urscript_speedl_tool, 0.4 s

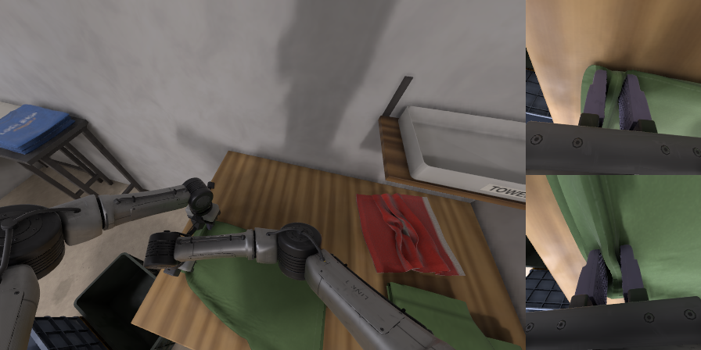R -237 647 149, 2 99 10, 96 1 -29, 18. L -200 648 276, -3 99 -10, 96 0 -29, 18. Base. Camera 666, 0 80 61, 100 0 0

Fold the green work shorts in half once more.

speedl(in_tool([0.000, 0.010, 0.001, -0.01, 0.00, 0.00]), a=5) # right
rq_move(232) # right
speedl(in_tool([0.000, 0.010, 0.000, 0.00, 0.00, 0.00]), a=5) # left
rq_move(231) # left
set_base([0.000, 0.000, 0.000])
